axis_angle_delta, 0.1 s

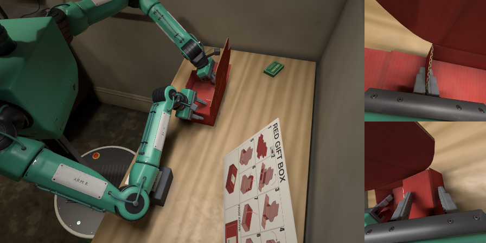R 608 83 85, 61 28 -74, -24 -83 -51, 53. L 685 300 26, 55 -14 -82, -25 -97 0, 2. Base. Camera 618 -582 905, -9 59 -80, 100 3 -8

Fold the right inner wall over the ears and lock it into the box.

right position: 0.4 0.9 -0.7; rotation: -0.94 0.33 0.00 10.3; gripper: 5.3
left position: 0.0 0.2 -0.9; rotation: 0.14 -0.62 0.77 0.4; gripper: 0.0
base: 0.0 0.0 0.0
